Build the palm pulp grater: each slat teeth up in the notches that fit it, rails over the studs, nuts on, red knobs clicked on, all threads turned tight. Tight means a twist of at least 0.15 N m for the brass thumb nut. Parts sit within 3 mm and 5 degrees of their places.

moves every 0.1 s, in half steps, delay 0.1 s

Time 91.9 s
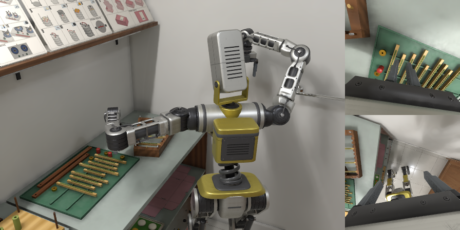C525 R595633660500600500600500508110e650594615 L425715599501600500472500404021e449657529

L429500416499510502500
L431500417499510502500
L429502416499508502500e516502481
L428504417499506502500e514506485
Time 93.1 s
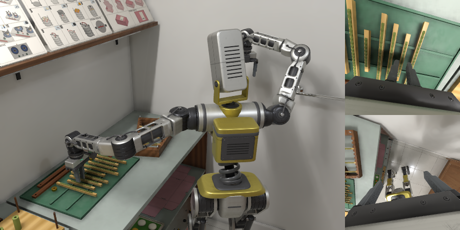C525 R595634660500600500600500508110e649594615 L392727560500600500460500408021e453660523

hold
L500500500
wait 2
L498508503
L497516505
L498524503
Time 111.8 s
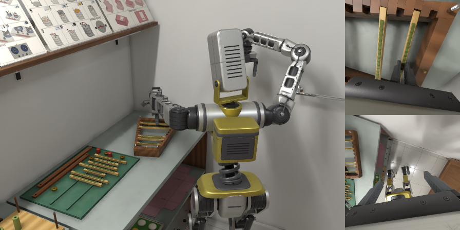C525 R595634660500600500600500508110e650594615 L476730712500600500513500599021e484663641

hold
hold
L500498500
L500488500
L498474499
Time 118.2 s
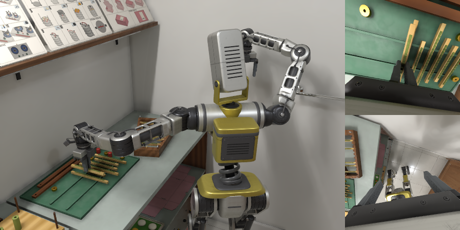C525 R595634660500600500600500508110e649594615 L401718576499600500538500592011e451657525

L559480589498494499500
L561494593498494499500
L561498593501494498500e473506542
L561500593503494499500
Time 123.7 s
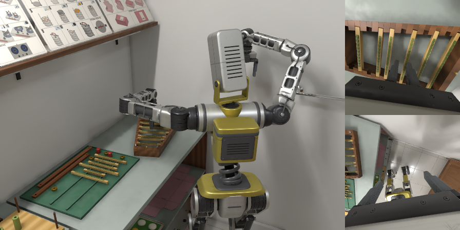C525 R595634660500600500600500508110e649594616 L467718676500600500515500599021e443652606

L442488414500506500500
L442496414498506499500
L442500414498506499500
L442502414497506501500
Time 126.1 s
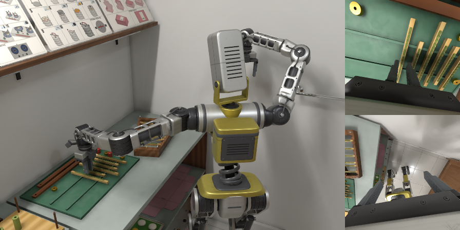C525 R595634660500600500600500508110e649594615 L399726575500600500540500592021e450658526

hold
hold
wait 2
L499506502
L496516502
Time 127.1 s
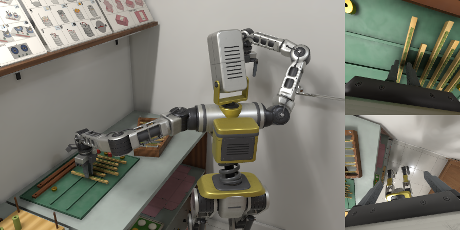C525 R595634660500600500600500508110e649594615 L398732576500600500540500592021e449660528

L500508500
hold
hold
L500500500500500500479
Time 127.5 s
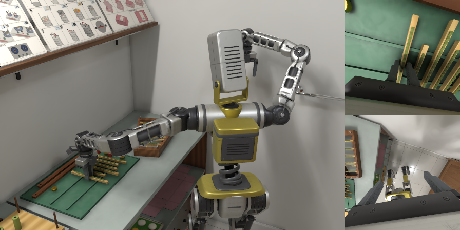C525 R595634660500600500600500508110e649594615 L398734575500600500540500592021e449660528

hold
L500500500
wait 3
L500488500e501502498
L500472500e502500497
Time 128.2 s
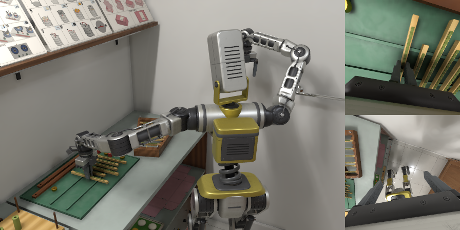C525 R595634660500600500600500508110e649594615 L398734575500600500540500592011e449660528

L504454505e503494495
L508440514
L523434539500498500500
L538440565500496500500
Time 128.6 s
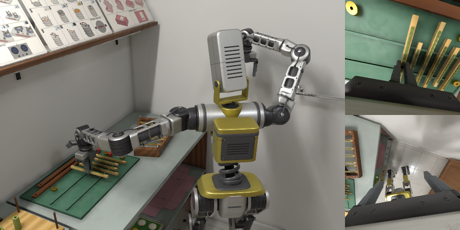C525 R595634660500600500600500508110e649594615 L399725577499600500540500592011e450659527

L548460583498496499500
L555480591499494497500e475500538
L557494595501494498500e472506546
L555498596500494500500
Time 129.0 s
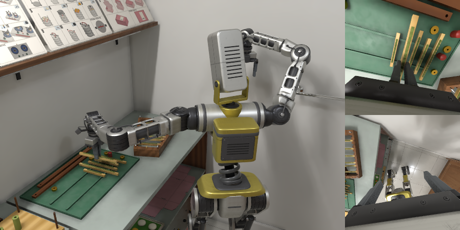C525 R595634660500600500600500508110e649594615 L409716594500600500536500593011e446656532

L555500596500494500500
L557500595501494498500
L557500595503494499500
L557500595502494501500
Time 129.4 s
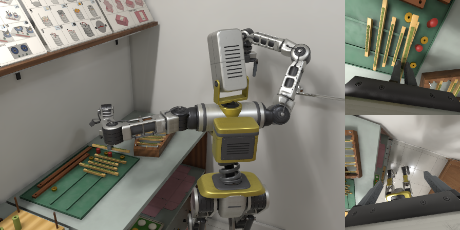C525 R595634660500600500600500508110e650594616 L423715617500600500532500595011e438655549

L557500595500494500500
L555500596500494500500
L555500596500494500500
L557500595501492498500
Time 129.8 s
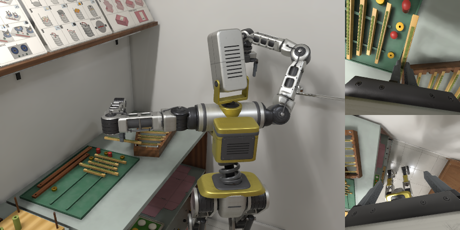C525 R595634660500600500600500508110e650594616 L435716638500600499527501596011e435653570

L557498595503492499500
L555498596502494501500
L555500596500494500500
Re500502500 L556500597500494500500e529492599
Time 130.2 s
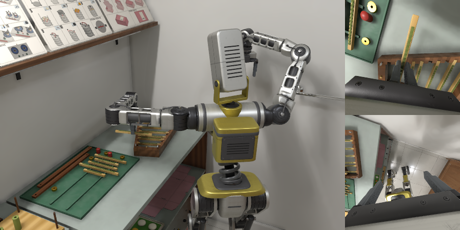C525 R595634660500600500600500508110e650594615 L448715659500600500522500598011e437653592

L557500595502494501500e536492596
L556498594502494501500e544494594
L556500594
L555502596502496501500
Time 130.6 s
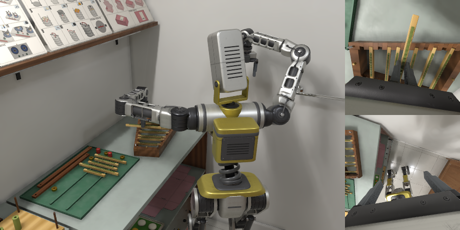C525 R595634660500600500600500508110e649594616 L460715680500600499517501599011e447652613

L554510593502494501500
L551518586
L541530569501498498500
L528540547
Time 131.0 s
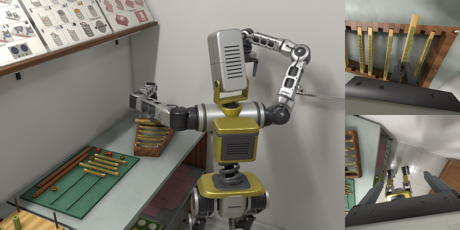C525 R595634660500600500600500508110e650594616 L472718700500600499514501599011e464655631

L512536523
L502524508502500501500
L499512502
L500504500
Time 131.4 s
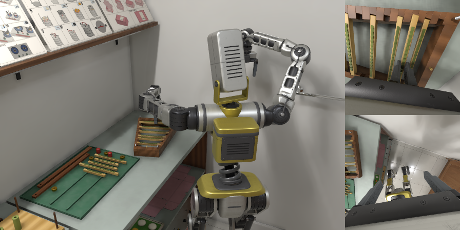C525 R595634660500600500600500508110e650594616 L474725705500600500514500599011e468659634

hold
L498500499
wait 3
L500502500
hold
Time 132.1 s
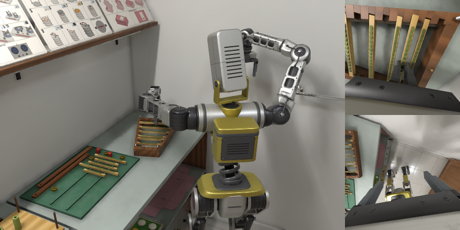C525 R595634660500600500600500508110e650594616 L474725705500600500514500599011e468659634

L500506500
L500508500
L500510500
L500510500
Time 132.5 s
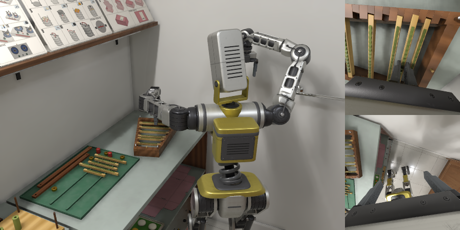C525 R595634660500600500600500508110e650594616 L474727705500600500514500599011e468660634

L500508500
L502508501
L502510501
L500510500
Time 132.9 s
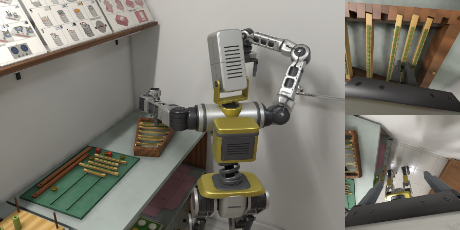C525 R595634660500600500600500508110e650594616 L474729705500600500514500599011e469661634

L500506500
hold
hold
L500502500500500500510
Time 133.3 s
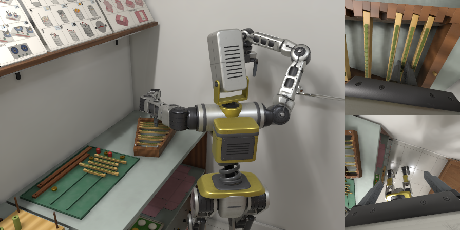C525 R595634660500600500600500508110e650594616 L474730705500600500514500599011e469661634

hold
hold
hold
L500492500
L500480500
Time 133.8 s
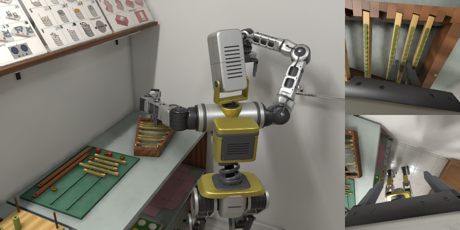C525 R595634660500600500600500508110e650594616 L474730705500600500514500599021e469661634

L495464492e484474492
L490448482
L475444460500502500500
L459454431
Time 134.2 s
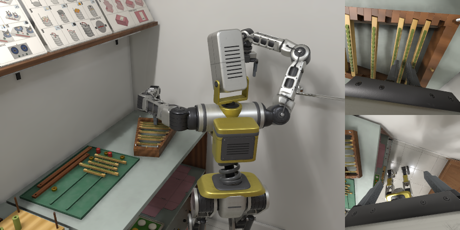C525 R595634660500600500600500508110e650594616 L473723703500600500514500599021e465656632

L447472413500504500500
L444486406498506499500
L443496405498506499500e438492409
L443500405498506499500e446494407
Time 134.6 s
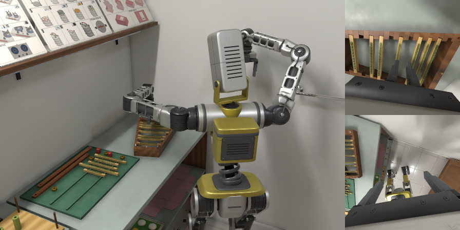C525 R595634660500600500600500508110e649594616 L463716686500600501517499599021e449653615

L444502403498506499500e454500405
L444500403500506500500e463504403
L443500405499508502500e471504401
L443500405497508501500
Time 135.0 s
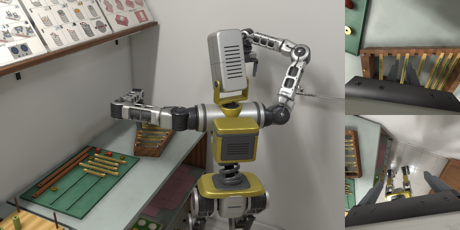C525 R595634660500600500600500508110e649594616 L449715662500600501522499598021e437652588

L443500405498508499500
L444500403500508500500
L444500403500506500500
L444500406498506499500
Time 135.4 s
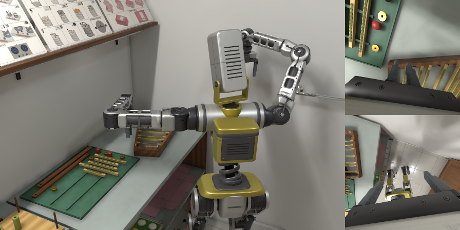C525 R595634660500600500600500508110e649594616 L438715644500600501527499596021e435654571

L444502406498508499500
L444502406499508502500e521512415
L443500405499506502500
L443500405498506499500
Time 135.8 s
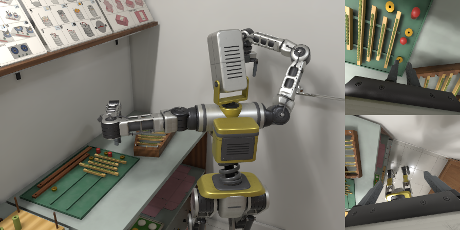C525 R595634660500600500600500508110e649594616 L426715623500600500533500595021e438655551

L443500405498506499500
L444502406500506500500e531504437
L446508407e529510448
L447520410499504502500
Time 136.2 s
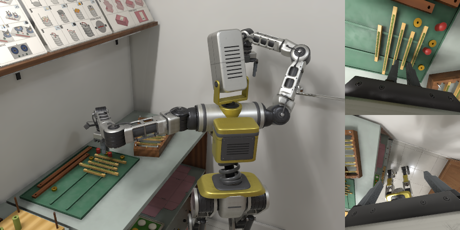C525 R595634660500600500600500508110e649594616 L413716602500600500537499593021e444656536

L455534427499504502500
L470546449
L482544471500502500500
L493532489
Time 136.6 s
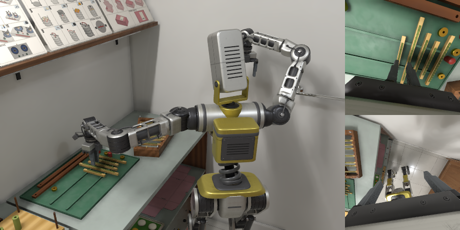C525 R595634660500600500600500508110e649594616 L404723586500600500539500592021e448658529

L498520499
hold
hold
hold
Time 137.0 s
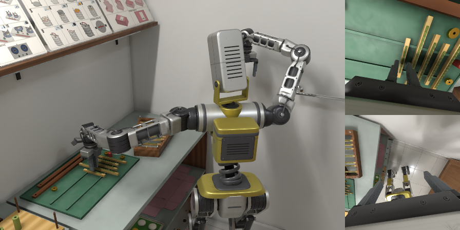C525 R595634660500600500600500508110e649594616 L403728584500600500540500592021e448658530

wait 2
L499512502
L497522501
L497526501e496508507
L500522500e497508505
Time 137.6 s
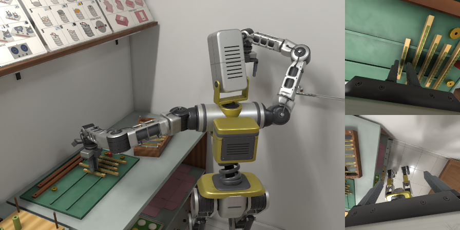C525 R595634660500600500600500508110e649594616 L403730584500600500540500592021e448658530

L500512500e498506503
Le499504502
L500500500
L500500500500500500479
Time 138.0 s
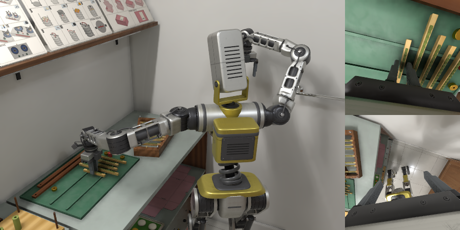C525 R595634660500600500600500508110e649594616 L402733584500600500540500592021e447660531

hold
L500500500
hold
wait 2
L500488500
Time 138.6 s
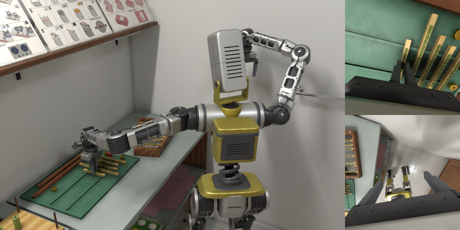C525 R595634660500600500600500508110e649594616 L402733584500600500540500592011e447660531

L500474500
L505458503
L511446509
L530440527498496499500
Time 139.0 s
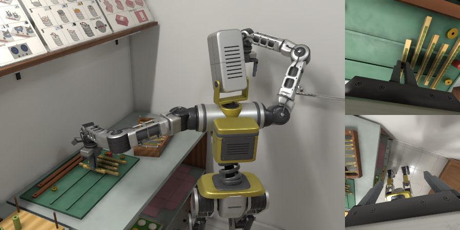C525 R595634660500600500600500508110e649594616 L403724585500600500540500592011e448658529

L552444545498492499500e499498502
L569460560500492500500
L574480568500492500500
L577494570500490500500
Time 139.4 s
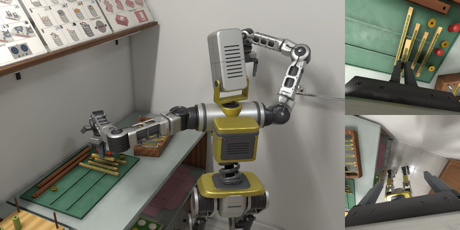C525 R595634660500600500600500508110e650594616 L417715597499600500534500594011e447657532

L579498571501488498500
L579500571501488498500e476504544
L579500571501488498500
L579500571501488498500
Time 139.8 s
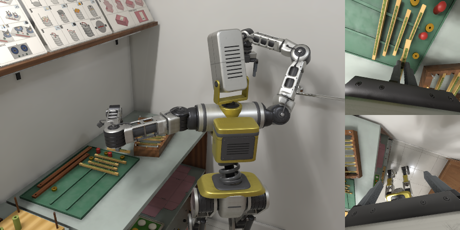C525 R595634660500600500600500508110e650594616 L432715611499600500527500596011e443656538

L580500569500488500500
L580502569500490500500
L579502571501490498500
L577508567501490498500
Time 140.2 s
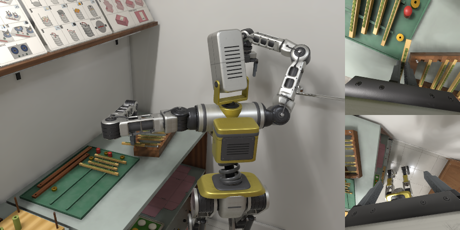C525 R595634660500600500600500508110e649594615 L452715628500600500518500598011e436655558

L572516562500492500500
L555528549
L536534533501498498500
L518530517
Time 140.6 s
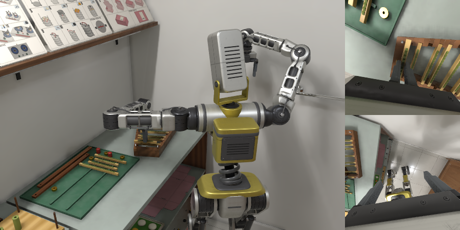C525 R595634660500600500600500508110e649594616 L464721639500600500514500599011e435654575

L506522506
L502512501
hold
hold
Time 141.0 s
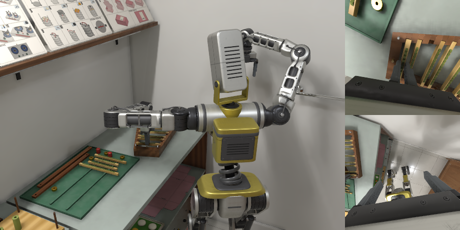C525 R595634660500600500600500508110e649594616 L465724640500600500514500599011e435655576

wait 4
L500502500
hold
L500506500
L500508500
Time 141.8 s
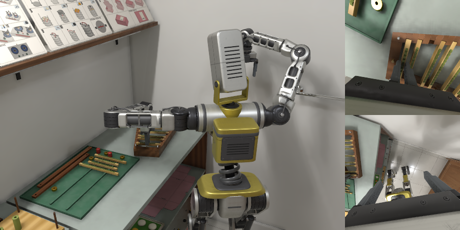C525 R595634660500600500600500508110e649594616 L465725640500600500514500599011e435655576

L500510500
L500510500
L500510500
L500508500
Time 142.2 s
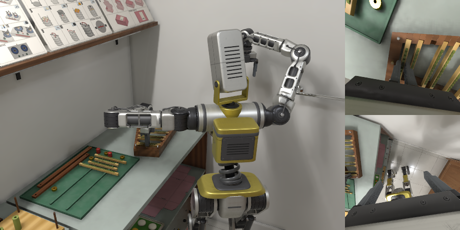C525 R595634660500600500600500508110e649594616 L465727640500600500514500599011e435655577

L500506500
L500504500
hold
hold
L500500500500500500510
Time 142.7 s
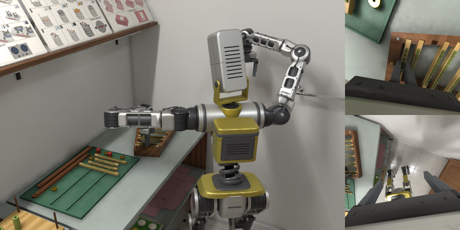C525 R595634660500600500600500508110e649594616 L465728640500600500514500599011e435655577

hold
hold
hold
L500494500
L500482500
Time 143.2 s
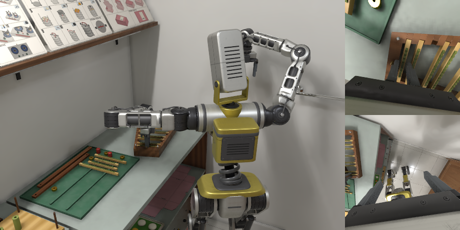C525 R595634660500600500600500508110e649594616 L465728640500600500514500599021e435655577

L491466495
L479452485
L457452470500504500500
L432466450500508500500
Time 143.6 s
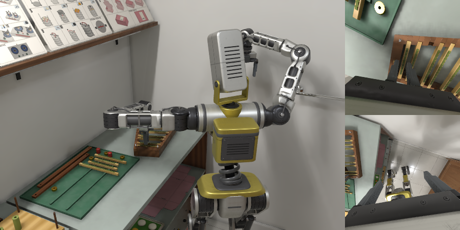C525 R595634660500600500600500508110e649594616 L463721639500600500514500599021e435654573

Re499500502 L415480440500512500500e510508410
L411492435499514502500e515512416
L411498438500514500500e518510422
L411500435498514499500e521506431
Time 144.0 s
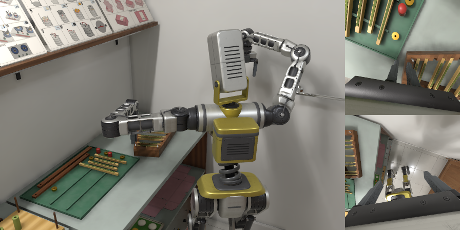C525 R595634660500600500600500508110e649594616 L446715626500600501522499598021e437655555

L411500435499516502500e521504442
L410502437499516502500e520506451
L411510438499514502500
L415520440500512500500
